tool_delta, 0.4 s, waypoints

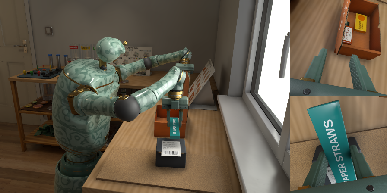R 134 473 1008, 1 99 -13, 99 -2 -11, 39. L 241 406 1464, -8 68 -73, -100 -1 10, 40. Base. Camera 610, 0 32 95, 100 -1 0

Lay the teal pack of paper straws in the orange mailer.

R634469486501501498498 L500500500 B500500500
